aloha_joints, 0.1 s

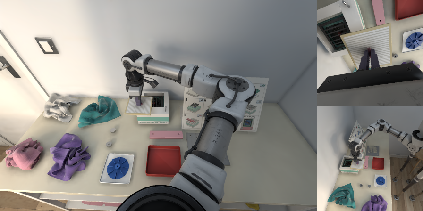R joints 37 99 -90 100 -82 88 -26, 742 118 191, 1 0 -100, -100 2 -1, 7. Torso joints 665. Base. Head 2 46. Camera 251 3 679, 70 3 -72, 4 -100 0
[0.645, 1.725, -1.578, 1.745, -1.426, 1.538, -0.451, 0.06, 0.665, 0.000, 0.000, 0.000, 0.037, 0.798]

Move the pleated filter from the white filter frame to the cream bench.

[0.654, 1.702, -1.606, 1.881, -1.451, 1.494, -0.311, 0.00, 0.665, 0.000, 0.000, 0.000, 0.036, 0.797]
